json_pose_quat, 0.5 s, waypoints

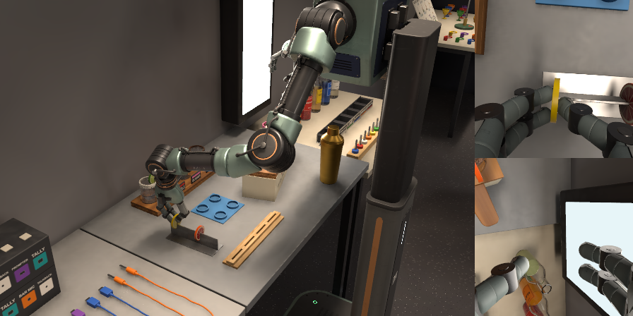R 453 -311 294, 47 0 -88, 88 -1 47, 47, tips 0 -33 146, 12 32 147, -12 32 147. L 409 434 74, 8 -26 -96, -100 -4 -7, 2, tips 0 11 145, 12 -8 146, -12 -9 146. Base. Camera -412 1410 970, 46 -75 -48, -85 -53 0
{"right": {"position": [0.453, -0.311, 0.294], "rotation": [0.170, 0.689, 0.684, 0.171], "gripper": 0.047, "thumb": [0.000, -0.033, 0.146], "index": [0.012, 0.032, 0.147], "middle": [-0.012, 0.032, 0.147]}, "left": {"position": [0.409, 0.434, 0.074], "rotation": [0.066, 0.711, -0.690, 0.119], "gripper": 0.002, "thumb": [0.000, 0.011, 0.145], "index": [0.012, -0.008, 0.146], "middle": [-0.012, -0.009, 0.146]}, "base": [0.000, 0.000, 0.000]}

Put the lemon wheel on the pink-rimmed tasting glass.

{"right": {"position": [0.452, -0.311, 0.295], "gripper": 0.048}, "left": {"position": [0.443, 0.381, 0.122], "rotation": [0.066, 0.711, -0.690, 0.120], "gripper": 0.000, "thumb": [0.000, 0.004, 0.142], "index": [0.012, -0.004, 0.144], "middle": [-0.012, -0.004, 0.144]}}
